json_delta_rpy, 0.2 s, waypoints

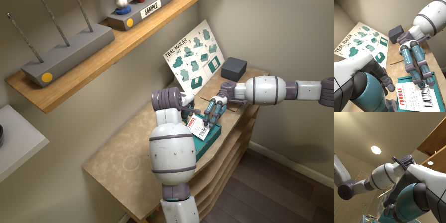R 716 -45 985, -22 90 -38, 2 40 92, 0, tips 22 49 154, 30 65 156, 6 67 153. L 796 10 1031, 1 -2 -100, -45 89 -2, 20, tips 21 -38 154, 29 -78 155, 6 -78 155. Base. Camera 381 412 1722, 54 -39 -74, -70 -70 -14

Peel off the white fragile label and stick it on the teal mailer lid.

{"right": {"position": {"x": 0.0, "y": 0.0, "z": -2.1}, "thumb": {"thumb_x": 0.0, "thumb_y": -1.0, "thumb_z": 0.0}, "index": {"index_x": 0.2, "index_y": 0.8, "index_z": -0.1}, "middle": {"middle_x": -0.3, "middle_y": 0.9, "middle_z": -0.1}}, "left": {"position": {"x": -1.0, "y": -5.2, "z": -20.3}, "thumb": {"thumb_x": 0.1, "thumb_y": 0.2, "thumb_z": 0.0}, "middle": {"middle_x": 0.0, "middle_y": 0.6, "middle_z": -0.1}}}
